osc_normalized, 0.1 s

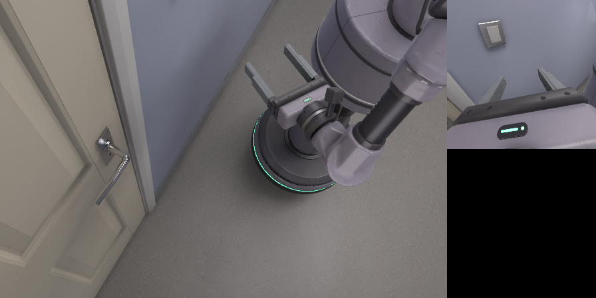R 79 -399 1151, -96 -19 -20, -20 98 5, 82. Camera 472 -710 1907, -29 20 -93, 29 95 11

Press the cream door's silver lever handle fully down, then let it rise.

[0.034, -0.065, -0.010, 0.031, -0.030, 0.049, 0.23]
